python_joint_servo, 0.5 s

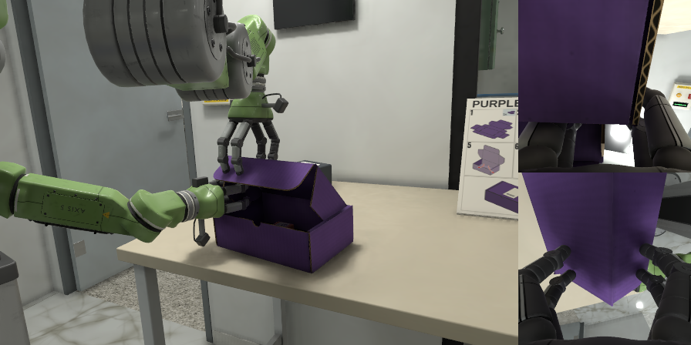R joints -33 -4 73 37 63 -147 -89, 439 51 175, -12 0 -99, -99 -4 12, 84, tips 19 -49 146, 18 51 146, -18 51 146, -18 -49 147. L joints -38 -28 3 97 -92 -48 36, 462 106 106, 100 4 -7, -4 100 -2, 0, tips 17 6 145, 18 -6 146, -18 -6 146, -18 7 147. Torso joints 782. Base. Camera -168 -534 352, 72 66 -22, 67 -74 -6
right.servo_j([-0.570, -0.065, 1.268, 0.654, 1.108, -2.571, -1.546])
right.gripper.move(0.084)
right.move_thumb(0.019, -0.049, 0.146)
right.move_index(0.018, 0.051, 0.146)
right.move_middle(-0.018, 0.051, 0.146)
right.move_ring(-0.018, -0.049, 0.147)
left.servo_j([-0.659, -0.483, 0.057, 1.689, -1.604, -0.840, 0.626])
left.gripper.move(0.000)
left.move_thumb(0.017, 0.006, 0.145)
left.move_index(0.018, -0.006, 0.146)
left.move_middle(-0.018, -0.006, 0.146)
left.move_ring(-0.018, 0.007, 0.147)
torso.move(0.782)
base.move(0.000, 0.000, 0.000)

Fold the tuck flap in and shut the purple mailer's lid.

right.servo_j([-0.565, -0.056, 1.249, 0.655, 1.103, -2.561, -1.558])
right.gripper.move(0.081)
right.move_index(0.018, 0.048, 0.147)
right.move_middle(-0.018, 0.049, 0.147)
left.servo_j([-0.656, -0.478, 0.053, 1.684, -1.621, -0.841, 0.646])
left.move_thumb(0.018, -0.011, 0.136)
left.move_index(0.017, 0.015, 0.136)
left.move_middle(-0.019, 0.021, 0.129)
left.move_ring(-0.019, -0.022, 0.128)
